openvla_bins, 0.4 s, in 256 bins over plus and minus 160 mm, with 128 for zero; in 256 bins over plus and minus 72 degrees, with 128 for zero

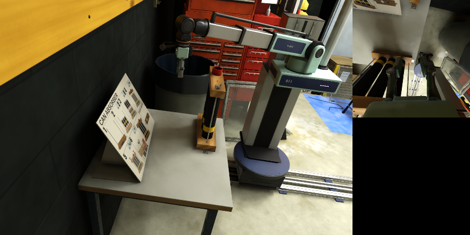R 17 -222 1186, -9 83 55, -11 -56 82, 44. Camera 731, 9 -83 -54

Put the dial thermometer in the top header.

67 158 165 128 133 131 128
